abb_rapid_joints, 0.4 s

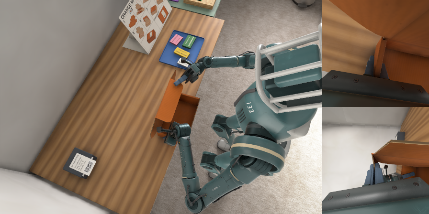R joints 14 32 -26 119 101 -27 16, 446 -31 226, 43 89 16, 32 1 -95, 2. L joints 31 42 -50 124 31 -93 59, 424 182 26, 41 1 -91, 4 -100 0, 9. Torso joints 373. Base. Camera 266 474 1171, 20 -35 -91, -93 -37 -6
T_ROB_R: MoveAbsJ [13.5,31.9,-26.3,119.0,101.4,-27.2,16.5], vmax, fine, tool0;
T_ROB_R: g_MoveTo 2.3;
T_ROB_L: MoveAbsJ [30.6,42.4,-49.7,123.7,31.0,-93.0,59.4], vmax, fine, tool0;
T_ROB_L: g_MoveTo 9.5;
Set_torso [373.3];
Set_base [0.0,0.0,0.0];

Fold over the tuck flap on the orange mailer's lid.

T_ROB_R: MoveAbsJ [17.1,36.5,-30.8,120.5,97.1,-22.7,27.6], vmax, fine, tool0;
T_ROB_R: g_MoveTo 12.3;
T_ROB_L: MoveAbsJ [29.4,42.9,-50.4,123.2,29.4,-90.8,59.3], vmax, fine, tool0;
T_ROB_L: g_MoveTo 7.7;
Set_base [-0.1,0.0,0.0];
